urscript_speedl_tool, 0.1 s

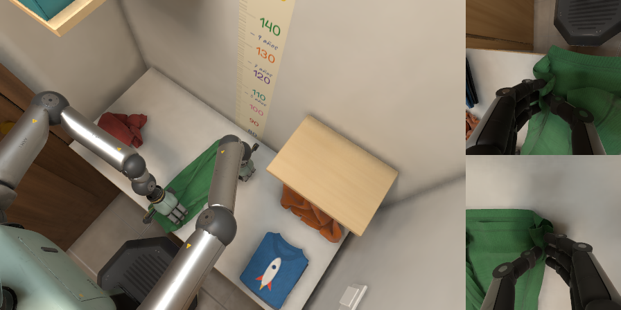R 43 1149 365, 5 100 4, 79 -2 -62, 3, tips 0 -11 145, 23 10 146, 0 10 147, -23 9 147. L -196 1138 186, 35 89 -28, -70 45 56, 1, tips 0 8 143, 23 -6 145, 0 -11 147, -23 -7 145. Base. Camera 1176, 1 94 35, 100 -1 0

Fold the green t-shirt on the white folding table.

speedl(in_tool([-0.004, 0.015, 0.001, 0.00, 0.00, 0.00]), a=5) # right
rq_move(250) # right
set_thumb([0.000, 0.000, 0.000]) # right
set_index([0.000, 0.000, 0.000]) # right
set_middle([0.000, 0.000, 0.000]) # right
set_ring([0.000, 0.000, 0.000]) # right
speedl(in_tool([0.003, -0.029, 0.029, -0.14, 0.02, -0.01]), a=5) # left
rq_move(254) # left
set_thumb([0.000, 0.000, 0.000]) # left
set_index([0.000, 0.000, 0.000]) # left
set_middle([0.000, 0.000, 0.000]) # left
set_ring([0.000, 0.000, 0.000]) # left
set_base([0.000, 0.000, 0.00])
